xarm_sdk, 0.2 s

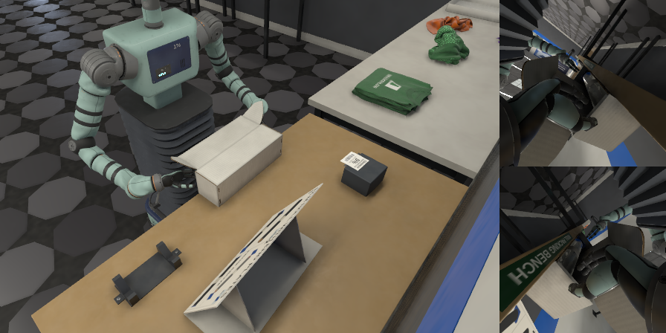R 398 -187 847, 92 37 10, -37 93 -4, 28, tips 13 19 104, 18 60 105, 4 60 105. L 386 173 847, 95 -31 10, 31 95 3, 29, tips 13 -19 105, 18 -60 105, 3 -60 105. Base. Camera 1113 -639 1705, -50 52 -69, 73 69 -1
right.set_servo_cartesian([398.3, -187.0, 847.3, -20.6, 84.1, 1.2])
right.set_gripper_position(294)
right.move_thumb(12.8, 19.4, 104.0)
right.move_index(17.8, 59.7, 105.0)
right.move_middle(3.9, 59.9, 105.0)
left.set_servo_cartesian([385.8, 173.4, 847.4, 19.0, 83.8, 1.0])
left.set_gripper_position(303)
left.move_thumb(12.9, -18.6, 104.7)
left.move_index(17.7, -59.9, 105.4)
left.move_middle(3.3, -59.8, 105.3)
base.move(0.0, 0.0, 0.0)

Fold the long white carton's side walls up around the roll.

right.set_servo_cartesian([416.0, -185.3, 862.8, -20.9, 84.1, 0.8])
right.move_thumb(12.9, 19.3, 104.3)
right.move_index(17.8, 59.3, 105.1)
right.move_middle(3.9, 59.4, 105.1)
left.set_servo_cartesian([403.4, 172.8, 863.0, 18.9, 84.0, 0.9])
left.set_gripper_position(304)
left.move_thumb(13.0, -18.5, 104.9)
left.move_index(17.7, -60.0, 105.7)
left.move_middle(3.3, -59.0, 104.8)
